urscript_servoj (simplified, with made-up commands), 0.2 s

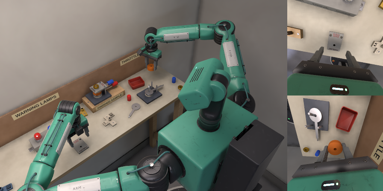R joints 118 40 -119 88 -69 81 117, 648 -266 121, 1 0 -100, 97 25 1, 47. L joints 85 63 -77 116 91 -97 55, 514 315 68, 0 -1 -100, 4 -100 1, 76. Torso joints 557. Base. Camera -247 549 1041, 55 -46 -69, -66 -75 -2
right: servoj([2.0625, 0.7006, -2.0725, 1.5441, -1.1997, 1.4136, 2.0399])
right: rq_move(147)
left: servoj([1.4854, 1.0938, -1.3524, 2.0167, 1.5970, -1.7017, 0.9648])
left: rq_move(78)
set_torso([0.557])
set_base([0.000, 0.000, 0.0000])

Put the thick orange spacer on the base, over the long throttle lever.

right: servoj([2.1044, 0.6851, -2.0297, 1.6690, -1.1729, 1.4348, 2.0669])
right: rq_move(170)
left: servoj([1.4851, 1.0933, -1.3527, 2.0157, 1.5966, -1.7013, 0.9643])
